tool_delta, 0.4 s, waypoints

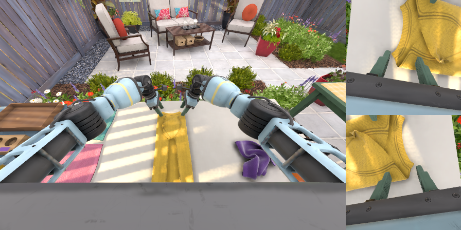R 60 540 468, -38 92 -6, -2 6 100, 55. L -71 543 465, 37 93 -7, 0 -7 -100, 55. Base. Head 0 52. Camera 1363, 0 78 62, 100 0 0

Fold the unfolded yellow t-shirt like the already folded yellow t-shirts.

R489498523500500500500 L490503522 E501500
